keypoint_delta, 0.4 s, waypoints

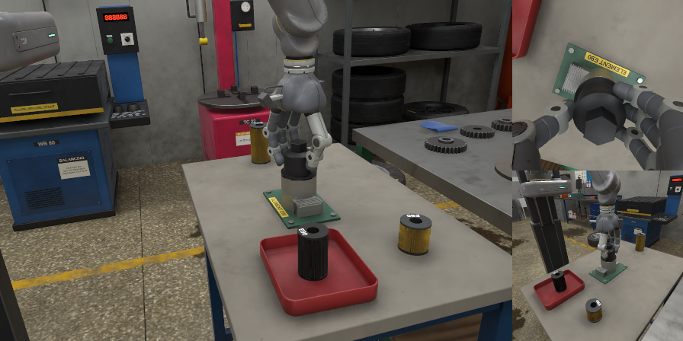R 78 308 832, -1 100 1, -59 -1 81, 57, tips 0 -39 175, 30 28 176, 0 41 178, -30 29 177. Camera 429, -2 38 93, 100 5 0

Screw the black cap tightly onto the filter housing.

R498499503441500499560502495t500530491i500491498m500475495r500491498
